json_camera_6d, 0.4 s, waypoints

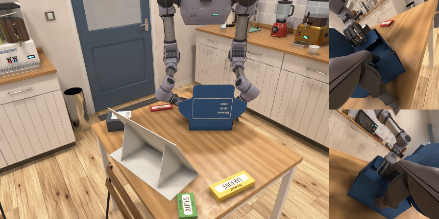R 164 23 1405, 41 80 45, 91 -33 -25, 56, tips 15 11 124, 24 83 125, 5 83 125, -14 82 121, -36 83 109. L 377 60 1424, 3 86 51, 100 1 -7, 96, tips 15 12 123, 26 -109 123, 5 -107 125, -16 -106 122, -40 -102 103. Base. Camera 810, -4 -86 -51
{"right": {"position": [0.164, 0.023, 1.405], "rotation": [0.055, -0.510, 0.858, 0.910, -0.328, -0.253], "gripper": 0.056, "thumb": [0.015, 0.011, 0.124], "index": [0.024, 0.083, 0.125], "middle": [0.005, 0.083, 0.125], "ring": [-0.014, 0.082, 0.121], "little": [-0.036, 0.083, 0.109]}, "left": {"position": [0.377, 0.060, 1.424], "rotation": [0.060, -0.511, 0.858, 0.998, 0.006, -0.066], "gripper": 0.096, "thumb": [0.015, 0.012, 0.123], "index": [0.026, -0.109, 0.123], "middle": [0.005, -0.107, 0.125], "ring": [-0.016, -0.106, 0.122], "little": [-0.040, -0.102, 0.103]}, "base": [0.000, 0.000, 0.000]}

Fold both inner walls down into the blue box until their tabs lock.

{"right": {"position": [0.159, 0.042, 1.416], "rotation": [0.055, -0.511, 0.858, 0.911, -0.325, -0.252], "gripper": 0.044, "thumb": [0.015, 0.020, 0.123], "index": [0.024, 0.077, 0.125], "middle": [0.005, 0.080, 0.125], "ring": [-0.014, 0.077, 0.121], "little": [-0.034, 0.076, 0.109]}, "left": {"position": [0.376, 0.062, 1.426], "rotation": [0.057, -0.513, 0.857, 0.998, 0.000, -0.067], "gripper": 0.096, "thumb": [0.016, 0.012, 0.123], "index": [0.026, -0.108, 0.123], "middle": [0.005, -0.107, 0.126], "ring": [-0.016, -0.106, 0.122], "little": [-0.040, -0.102, 0.103]}, "base": [0.000, 0.000, 0.000]}
